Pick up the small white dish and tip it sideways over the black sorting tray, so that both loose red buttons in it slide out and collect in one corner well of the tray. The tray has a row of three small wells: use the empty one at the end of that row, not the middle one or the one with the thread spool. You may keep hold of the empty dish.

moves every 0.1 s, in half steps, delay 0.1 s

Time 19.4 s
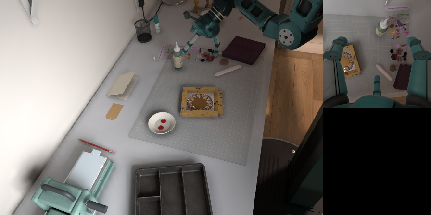C550 R518670475467591524574510567148t500416653i573542653m427542653e587624419

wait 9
R499500497
R493500480497500503500t500506500i495497500m505497500
R484502459491500507500t500512500i490494500m510494500
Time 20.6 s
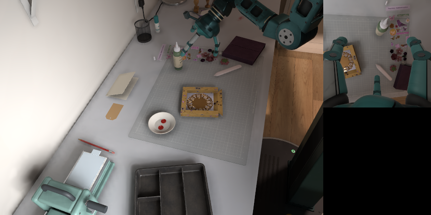C550 R518670475467591524574510567148t500416653i573542653m427542653e587624419

R476502437486500509500i490494500m510494500
R469502421483500510500t500509500i491495500m509495500
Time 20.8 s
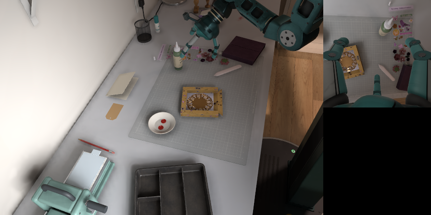C550 R517670471465591521574513566140t500422653i568539653m432539653e588624417

R464504406478500513500t500506500i491495500m509495500
R461504398473502513500t500505500i491495500m509495500
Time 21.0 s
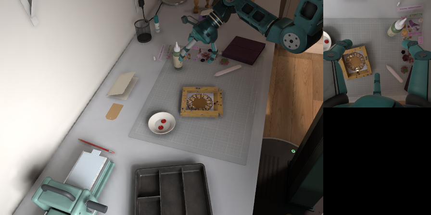C550 R513670462462591515573520565126t500428653i562536653m438536653e590625414

R460504396471502512500t500505500i491495500m509495500
R458504395470502512500t500507500i491495500m509495500
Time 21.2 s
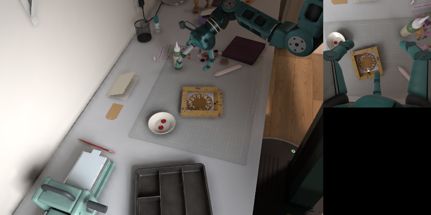C550 R509671451457590507573530562115t500432653i556533653m444533653e592625411

R458506395468504509500t500508500i490494500m510495500
R459504398467506508500t500508500i490494500m510494500
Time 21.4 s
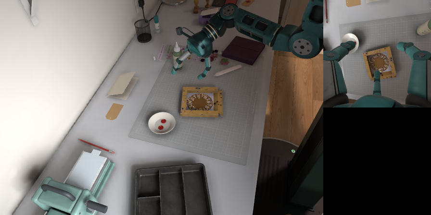C550 R504671439454589497572539558106t500435653i552530653m448530653e593625409

R463506408467508506500t500508500i490494500m510494500
R469504421471508503500t500508499i490494495m510494495
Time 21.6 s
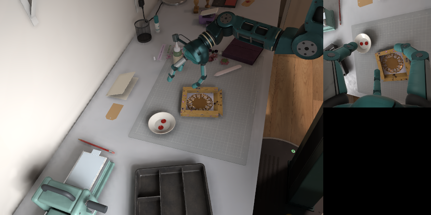C550 R499672428451586488572548551093t500440653i545526653m454526653e595625408

R477504439476508501500t500508499i490494490m510494490
R484502459482506502500t500508500i490494486m510494487
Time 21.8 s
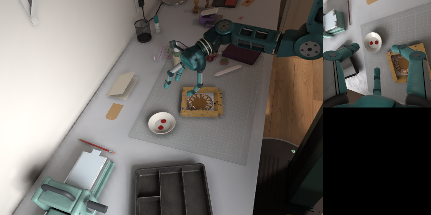C550 R495672419450584480573554543081t500445653i540523652m460523652e595625407

R491500479t500511496i490494488m510494488
R498500495497502501500t500512492i490494492m510494492
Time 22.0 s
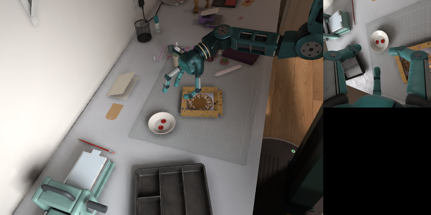C550 R494673414449583475574556537066t500450652i532519644m468519644e595625407

R500500500t500511489i491495497m509495496
Rt500512488i498499499
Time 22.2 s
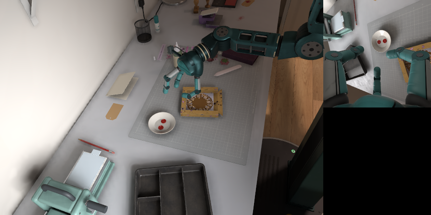C550 R493673413449582475574557536052t500458649i527515638m473515638e595625407

Rt500511492i497498500
Rt500509495i498499500
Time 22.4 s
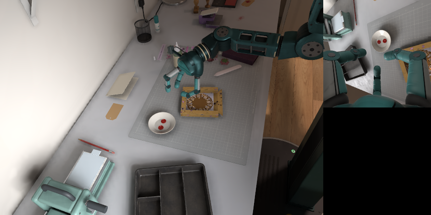C550 R493673413449582475574557536041t500465641i522513637m478513636e595625407

Rt500506498
Rt500503500i499500500
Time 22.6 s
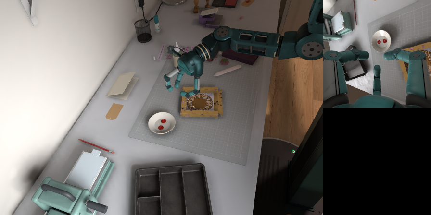C550 R493673413449582475574557536035t500472637i522513637m479512636e595625407

Rt500497501i494496496m507496497
Rt500502500i499500500m501500500
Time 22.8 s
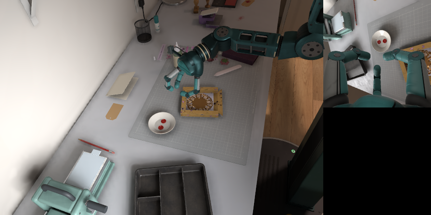C550 R493673413449582475574557536032t500474636i521512637m479512636e595625407

R500508500e500508500
R500522500e500520500
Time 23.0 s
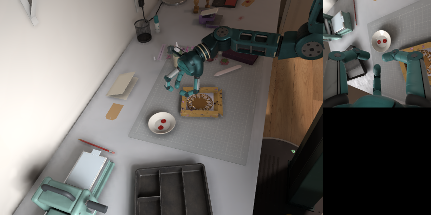C550 R493673413449582475574557536028t500473637i518510635m483510635e595625407

R500534500m498501501e500534500
R500544500e497540501
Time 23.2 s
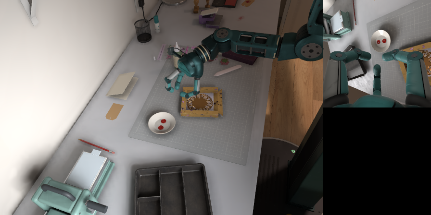C550 R493675413449582475574557536029t500476637i519511636m481511636e595627407

R500552500e497542501
R500546500e497542501
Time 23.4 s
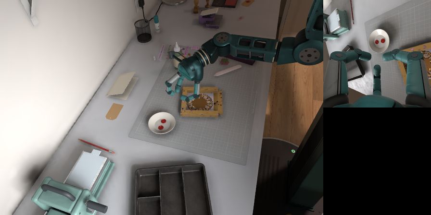C550 R493680413449582475574557536029t500476636i520511636m480511636e595631407

R500540500e500542500
R500542500e500542500
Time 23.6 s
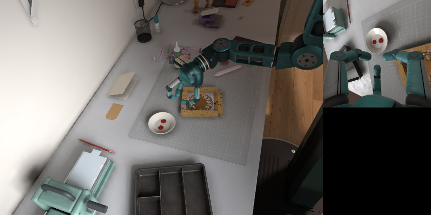C550 R493685413449582475574557536030t500476636i520511636m480512636e595636407

R500542500e500542500
R500542500e500542500
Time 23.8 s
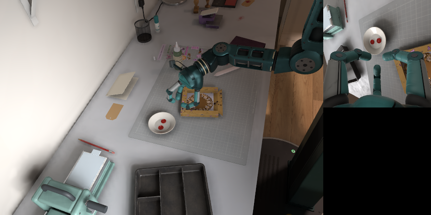C550 R493690413449582475574557536030t500476636i520511636m480512636e595640407

R500540500e500542500
R500540500e500542500
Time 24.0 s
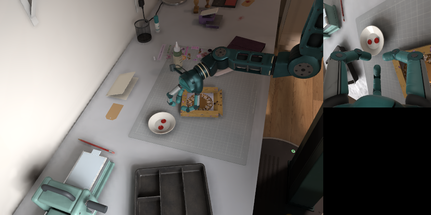C550 R493694413448582475574557536030t500476636i520511636m480512636e595645407

R500540500e500542500
R500534500e500542500
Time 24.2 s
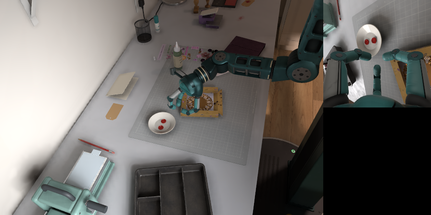C550 R493699413449582475574557536030t500476636i520511636m480512636e595649407

R500522500e500534500
hold
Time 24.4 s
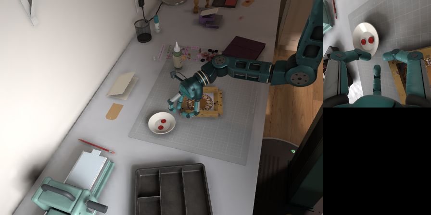C550 R493703413449582475574557536030t500476636i520511636m480512636e595654407

hold
hold
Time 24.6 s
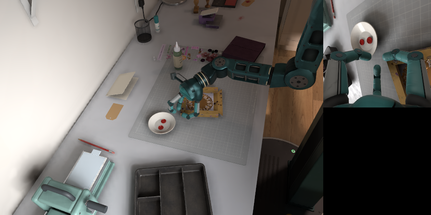C550 R493704413449582475574557536030t500476636i520511636m480512636e595656407

hold
R493508497
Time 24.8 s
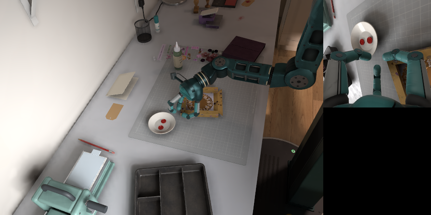C550 R493704413449582475574557536030t500476636i520511636m480512636e595656407

R485514494
R480522490
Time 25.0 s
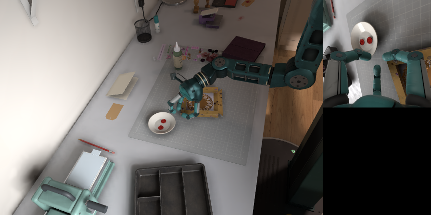C550 R493704413449582475574557536030t500476636i520511636m480512636e595656407

R479528487
R480526490
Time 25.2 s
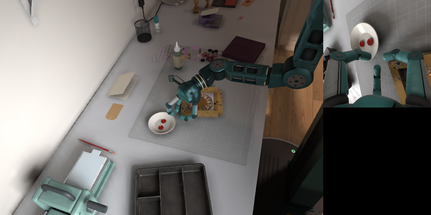C550 R490707412449582475574557536030t500476636i520511636m480512636e593656408

R485520494
R493514497
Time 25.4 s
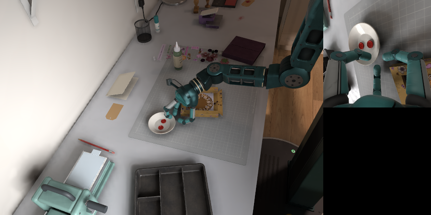C550 R488709411449582475574557536030t500476636i520511636m480512636e591656409

R495508496
R499506497500498500500
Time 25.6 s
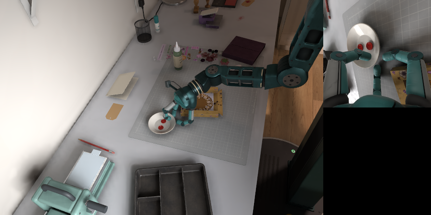C550 R487711410448582475574557536029t500476636i520511636m480512636e590656409

Ri501501500
hold
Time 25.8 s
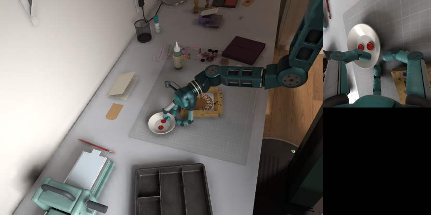C550 R487711410448582475573557536029t500476636i520511636m480511636e589656410

hold
Rt500505500i497498501m504498501
Rm504498500
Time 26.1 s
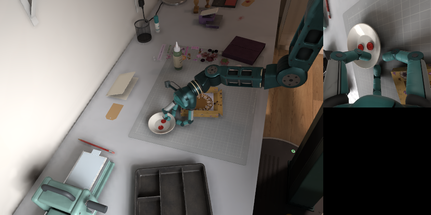C550 R487711410449582475573557536029t500476636i520511636m480511636e589656410

Rt500505500
Rt500504500i496497500m505497500
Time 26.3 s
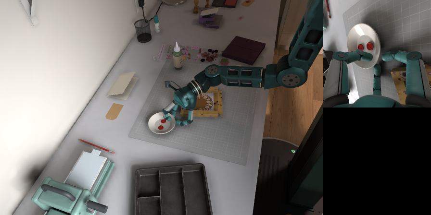C550 R487711410449582475573557537023t500481636i518510637m483510637e589656410

Rt500503500i496497500
Rt500504500i496497500m504498500
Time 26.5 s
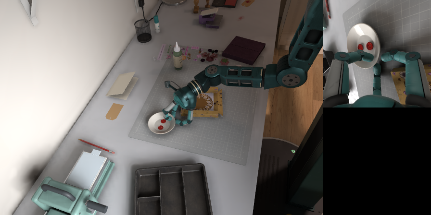C550 R487711410449582475573557537019t500483636i516509637m485509637e589656410

Rt500504500i496497500m501500500
Rt500499500i495497500
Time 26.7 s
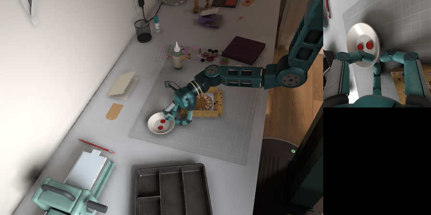C550 R487711410449582475573557537016t500483637i514508637m486508637e589656410

hold
Ri495497499
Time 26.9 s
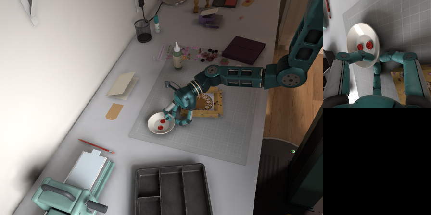C550 R487711410448582475573557536015t500483637i512507637m486508637e589656410

Ri495497499
Ri495497499
